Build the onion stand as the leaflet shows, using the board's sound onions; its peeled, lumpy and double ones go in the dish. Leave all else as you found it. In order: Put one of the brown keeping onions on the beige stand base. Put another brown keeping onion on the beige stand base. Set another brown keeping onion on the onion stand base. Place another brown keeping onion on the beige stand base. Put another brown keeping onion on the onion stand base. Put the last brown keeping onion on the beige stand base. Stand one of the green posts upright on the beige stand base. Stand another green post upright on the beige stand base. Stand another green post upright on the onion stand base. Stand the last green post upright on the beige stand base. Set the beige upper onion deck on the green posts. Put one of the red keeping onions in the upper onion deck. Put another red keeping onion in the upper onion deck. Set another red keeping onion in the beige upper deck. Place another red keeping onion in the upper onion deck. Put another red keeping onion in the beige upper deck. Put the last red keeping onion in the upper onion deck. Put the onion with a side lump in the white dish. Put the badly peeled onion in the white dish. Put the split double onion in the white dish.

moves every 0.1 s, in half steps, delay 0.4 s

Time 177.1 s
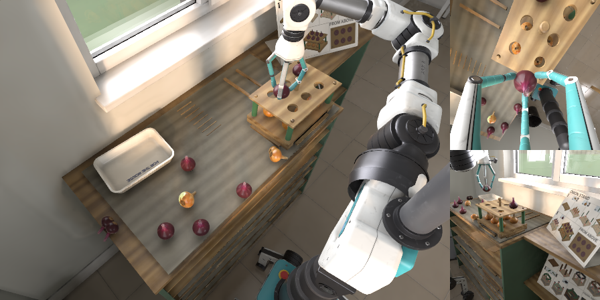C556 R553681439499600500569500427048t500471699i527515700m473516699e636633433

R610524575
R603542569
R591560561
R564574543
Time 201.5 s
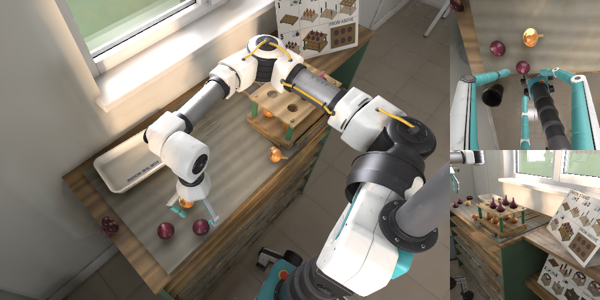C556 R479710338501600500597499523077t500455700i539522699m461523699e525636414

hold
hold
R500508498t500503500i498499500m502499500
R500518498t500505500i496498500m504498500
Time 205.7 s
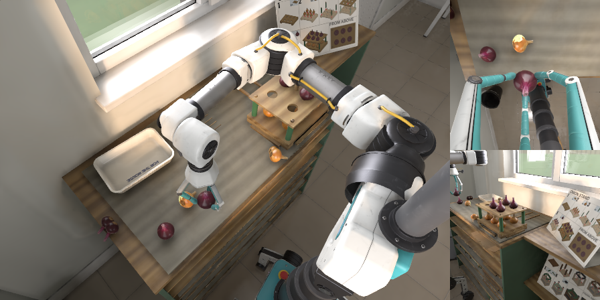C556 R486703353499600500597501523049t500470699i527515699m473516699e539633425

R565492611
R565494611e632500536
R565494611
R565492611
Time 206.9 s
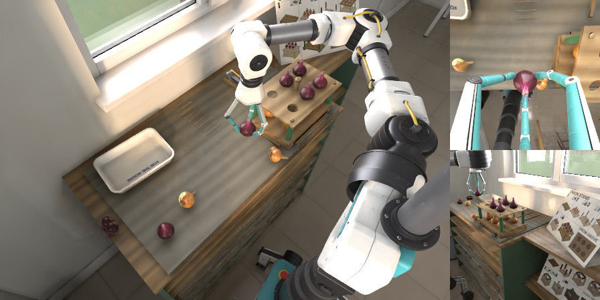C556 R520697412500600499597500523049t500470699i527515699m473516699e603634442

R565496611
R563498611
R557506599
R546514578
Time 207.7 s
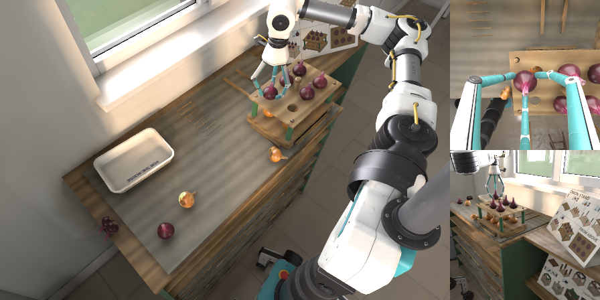C556 R541698451500600499597500523049t500470699i527515699m473516699e628636436

hold
R500498496502500500500
hold
hold
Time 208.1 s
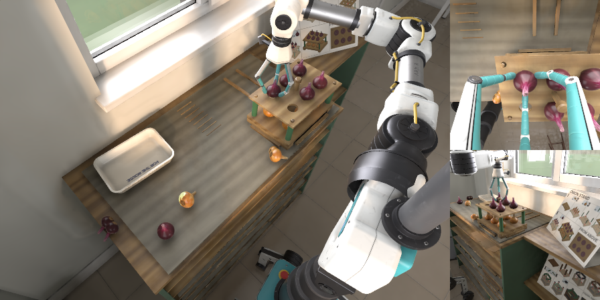C556 R543701454500600499597500523049t500470699i527515699m473516699e629637435

R498498496t500507499i491494498m510494498
Rt500501500i500500501m500500501
Rt500499500i501500500m499500500
Rt500498500i501501500m499501500
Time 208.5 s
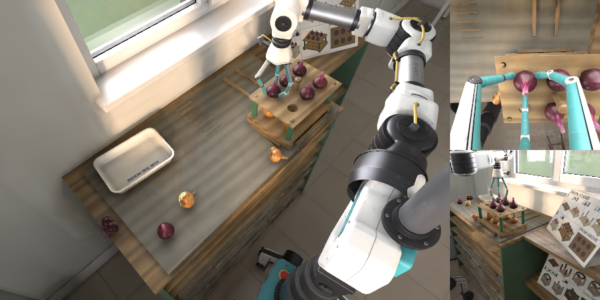C556 R543701454500600500597500523049t500470699i527515699m473516699e629637435

Ri501501499m499501499
Rt500498500i502501500m498501500
R500486496t500492500i507504500m493504500
R498470496t500488500i510506500m491505500
R493442488m492504500
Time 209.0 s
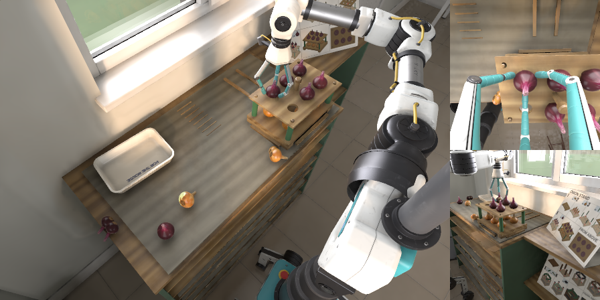C556 R543702454500600500597500523054t500468699i529517699m471517700e629637435

R483420477
R466410454
R449416431
R434432411
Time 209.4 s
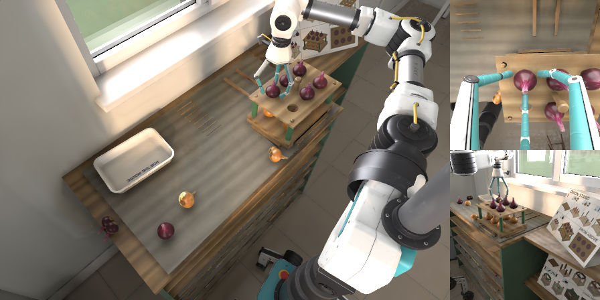C556 R542699454500600500597500523072t500458699i537521699m464522700e629636436

R427450402
R423468396
R421480394
R419488392
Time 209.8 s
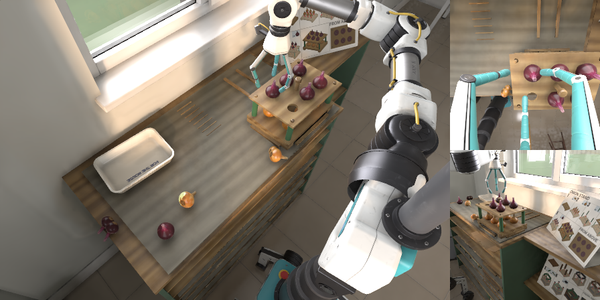C556 R536685446500600500597500523077t500455699i539523699m461523700e620634438

R419494390
R419496392
R419498392
R419498392
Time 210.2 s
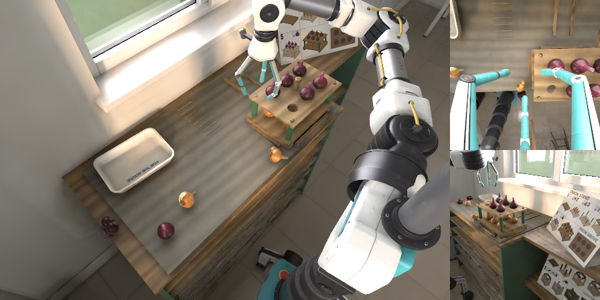C556 R523679429500600501597500523077t500455699i539523699m461523700e604632442

R419498392
R419498392
R419498392
R421498392
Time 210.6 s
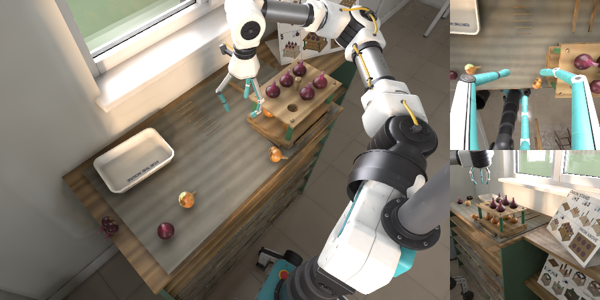C556 R509679410500600501597500523077t500455699i539523699m461523700e584631442

R421498392
R421498392
R419498392
R419498394
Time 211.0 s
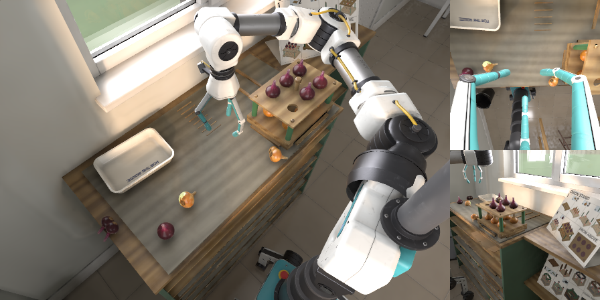C556 R493679390501600500597499523077t500455699i539523699m461523700e563630437

R419498394
R421506394
R421514394
R425530396
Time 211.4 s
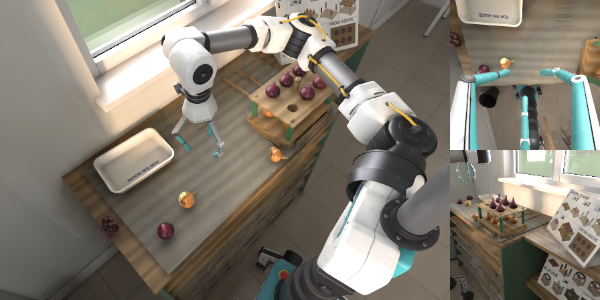C556 R480679373501600500597499523077t500455699i539523699m461523700e542629427

R427546402e435458431
R436568411
R444582425
R457602440
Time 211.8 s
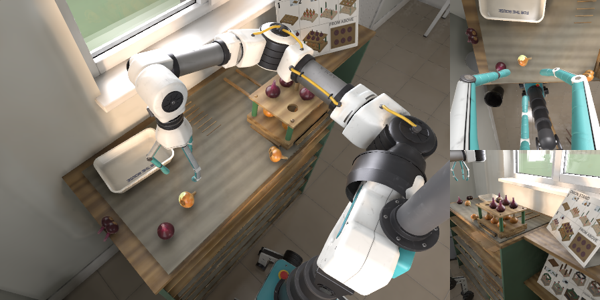C556 R466681355501600500597499523077t500455699i539523699m461523700e526628413

R466614456
R479614471
R489604481
R495580488
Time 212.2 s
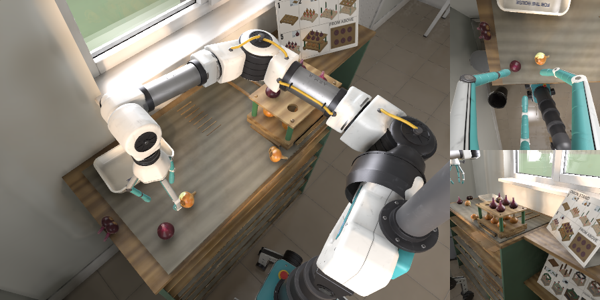C556 R455693340501600501597499523077t500455699i539523699m461523700e516627402

R498556494
R500530496
hold
hold
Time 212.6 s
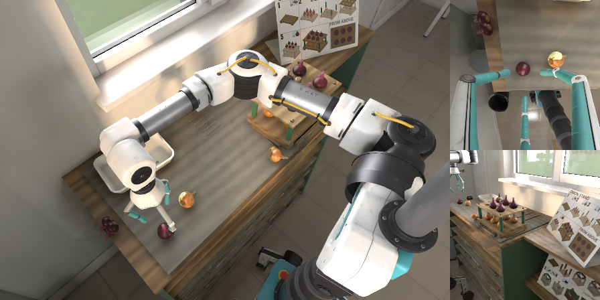C556 R451712336501600500597499523077t500455699i539523699m461523700e513637399

R500498498
hold
Rt500503501i498499501m503499500
R500506496t500505501i496497501m504498500
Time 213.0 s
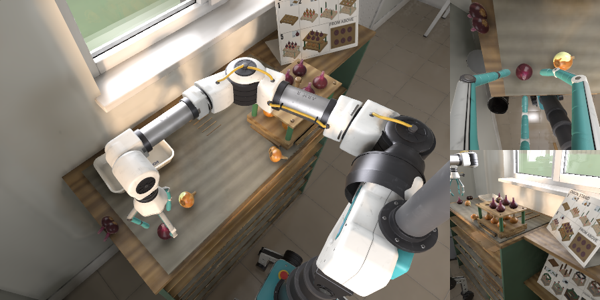C556 R451718335500600500597500523077t500455699i539523699m461523700e513639399

R500518496t500505500i496497500m504497500
R498540496m503498499
R496558498t500508498i491495498m510494498
R496570498t500499500i499500500m501500500
R498570496t500498501
R500556496t500496501
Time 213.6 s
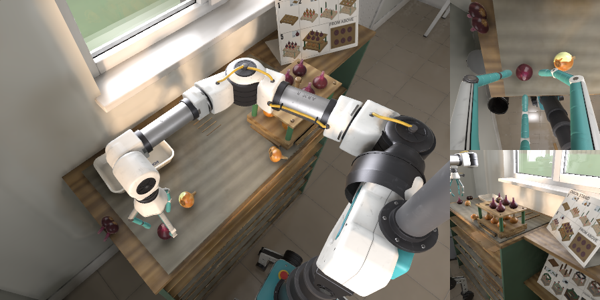C556 R451720335500600500597500523068t500460700i535520700m465520700e513641398

R500538496
R500518498
hold
hold
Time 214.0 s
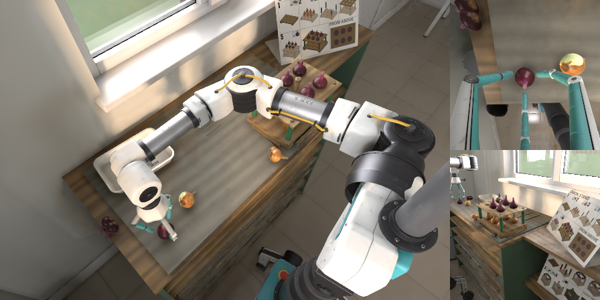C556 R450732335500600500597500523065t500461700i533519699m467519699e512647397

hold
Rt500503500i498499500m502498500
Rt500509500i493496500m507496500
Rt500512500i490494500m510494500
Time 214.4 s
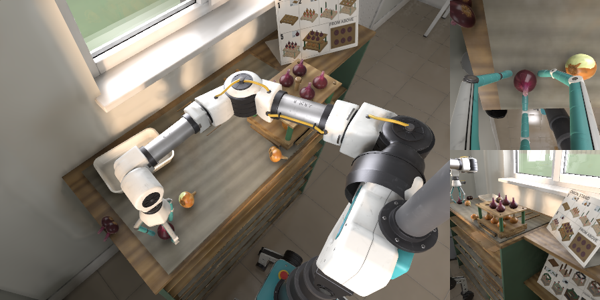C556 R450736335500600500597500523066t500461700i534520699m466520699e513649397

Rt500512500i490494500m510494500
Rt500501500i499499500m501499500
Rt500506498i492495498m508495498
Rt500512496i484491495m516491495
Rt500517495i480488493m521488493
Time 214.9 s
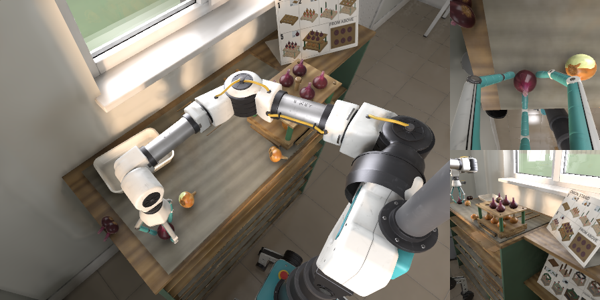C556 R450736335500600500597500523052t500469700i528516700m472517700e513648397

R502496498t500515496
R502484498i481488494
R502468498
R504440500
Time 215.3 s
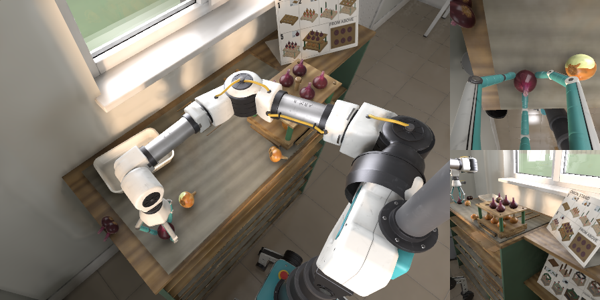C556 R450736335500600500597500523050t500470699i527516699m472516700e513648397

R510414504
R523392517
R537386530
R554392547
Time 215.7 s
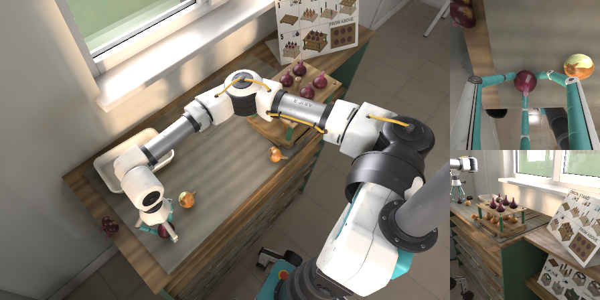C556 R450733335500600500597500523049t500470699i527516699m473516699e513646398

R567406559
R581424570
R588442578
R594460585
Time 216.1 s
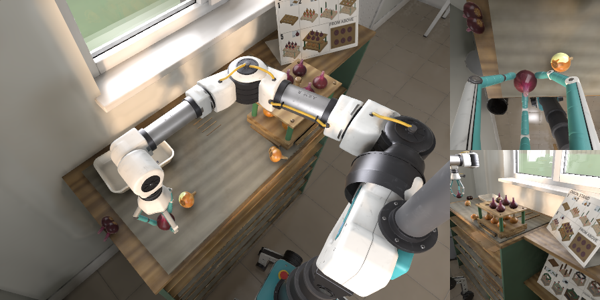C556 R455715339499600500597501523049t500470699i527516699m473516699e517636405

R598476587
R600486587
R600490587e615498570
R598490587e621498564
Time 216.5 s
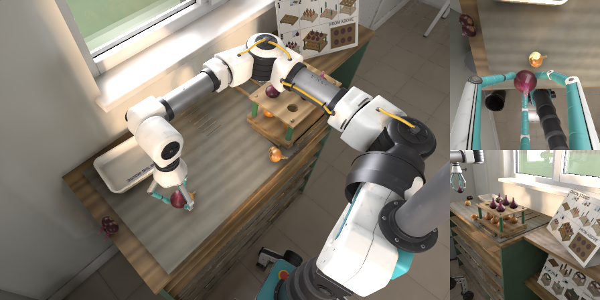C556 R468702352499600500597501523049t500470699i527516699m473516699e531631419

R598490587e625500556
R598492587e634502551
R598492587e640502543
R600492587
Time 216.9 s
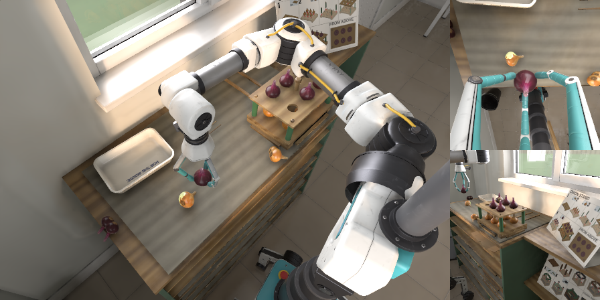C556 R485700368499600500597501523049t500470699i527516699m473516699e551630432

R600492587
R598492587
R598492587
R598490587
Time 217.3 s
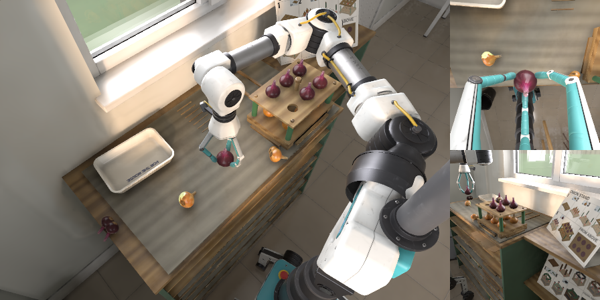C556 R502699384499600500597501523049t500470699i527516699m473516699e575630440

R600490587
R598490587
R598492587
R598494587
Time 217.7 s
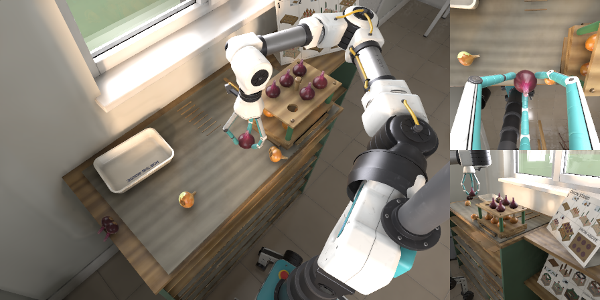C556 R520698400499600500597501523049t500470699i527516699m473516699e601632442

R598494587
R598496587
R596500583
R581508570e582512454
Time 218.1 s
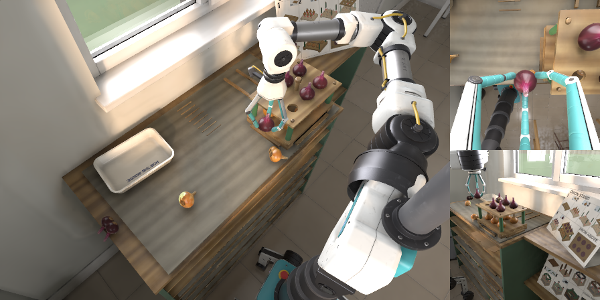C556 R537697416500600500597500523049t500470699i527516699m473516699e625634437

R562516551e560512463
R535522530e535510480
R513520511
R502514500
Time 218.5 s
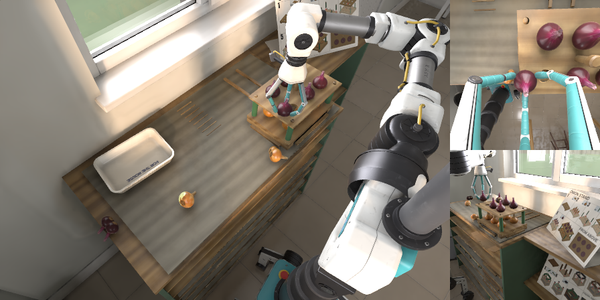C556 R555697433500600500597500523049t500470699i527516699m473516699e643636428

hold
hold
hold
Rt500511498i485492496m515492496
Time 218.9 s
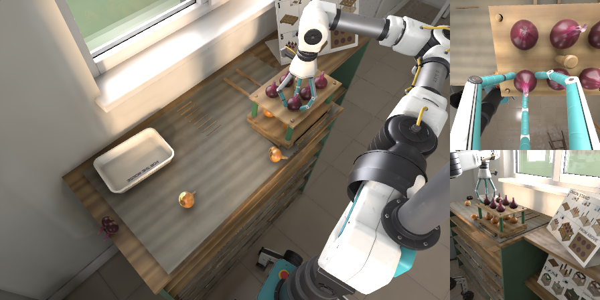C556 R560701437500600500597500523049t500470699i527516699m473516699e647637426

R498500498t500504499i495497499m505497499
Rt500499500i501500500m499500500
Rt500499500i501500500m499500500
Rt500498500i502501500m499501500
R500496496t500498500i502501500m499501500
R500486496t500494500i505503500m495503500
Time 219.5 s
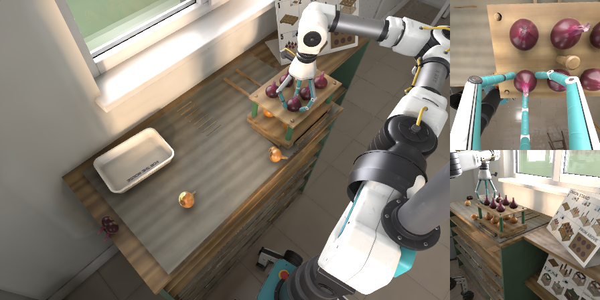C556 R559702437500600500597500523051t500469699i528517699m472516699e647637426

R500470496t500489500i509505500m490505500
R496442490500498500500t500485500i513507500m487507500
R493420482500496500500t500488500
R480408459500486500500
R469412436500476500500
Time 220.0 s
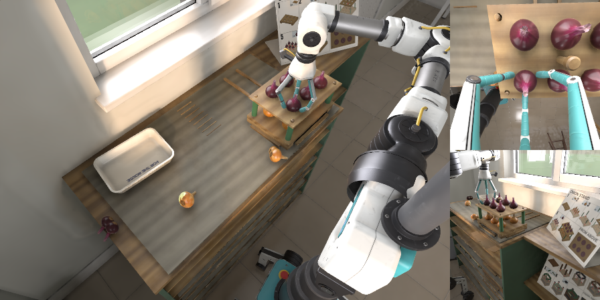C556 R559700437500600500597500523065t500462699i534520699m466520699e647637426

R462436418500464500500
R458462412500458500500
R460492414500456498500e457488520
R464512422498456498500e463490516
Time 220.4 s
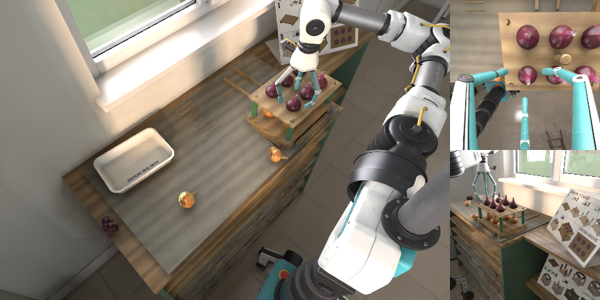C556 R557688433500600500596500528087t500450699i543525699m457525699e642636429

R469532434498456500500e473494511
R475548445498456500500e482504507
R480562455500454500500e490510506
R484572463500454500500e494512504
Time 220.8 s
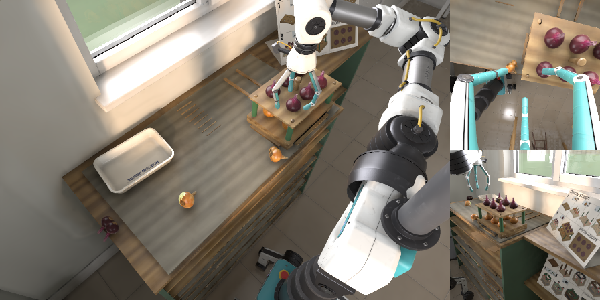C556 R550682419500600501587500550087t500450699i543525699m457525699e633633434

R487584469500456502500e502514500
R491594476498456502500
R495600482500462502500
R497596488500470500500
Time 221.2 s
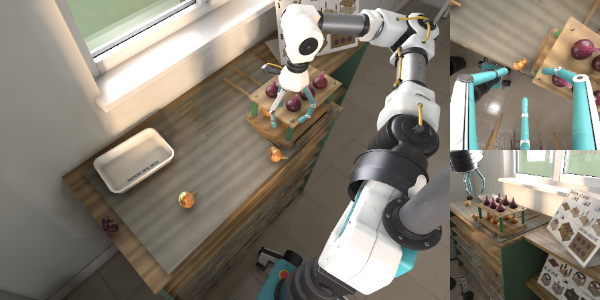C556 R546691410500600500570499572087t500450699i543525699m457525699e628634436

R498578492500482500500
R498554494
R500528496
hold
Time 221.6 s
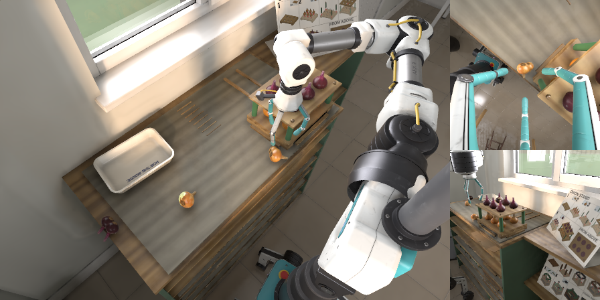C556 R544708406500600500550500587087t500450699i543525699m457525699e627637436

hold
hold
R500506498t500503500i497499500m503499500
R500518498t500505500i496498500m504498500
